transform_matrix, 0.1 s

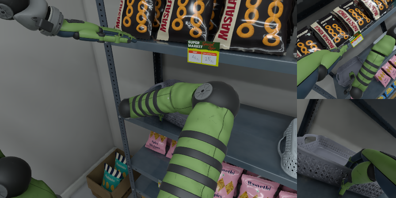R 661 91 33, 46 -6 -89, 85 -27 46, 31, tips 15 16 147, 24 62 143, 7 62 143. L 355 91 392, 23 -7 -97, -94 26 -24, 31, tips 62 -122 85, 27 -162 112, 4 -173 119. Camera 13 -332 606, 67 53 -52, 58 -81 -7
right matrix: 0.269 0.847 0.459 0.661 0.960 -0.274 -0.057 0.091 0.078 0.456 -0.887 0.033; gripper: 0.031; thumb: 0.015 0.016 0.147; index: 0.024 0.062 0.143; middle: 0.007 0.062 0.143
left matrix: -0.264 -0.937 0.230 0.355 -0.964 0.255 -0.067 0.091 0.005 -0.239 -0.971 0.392; gripper: 0.031; thumb: 0.062 -0.122 0.085; index: 0.027 -0.162 0.112; middle: 0.004 -0.173 0.119

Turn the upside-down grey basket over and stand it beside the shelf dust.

right matrix: 0.269 0.847 0.459 0.660 0.960 -0.274 -0.057 0.091 0.078 0.456 -0.887 0.036; thumb: 0.015 0.017 0.147; index: 0.023 0.063 0.144; middle: 0.006 0.064 0.144
left matrix: -0.264 -0.937 0.230 0.355 -0.964 0.256 -0.067 0.091 0.004 -0.239 -0.971 0.392; thumb: 0.063 -0.122 0.085; index: 0.027 -0.162 0.113; middle: 0.004 -0.174 0.119
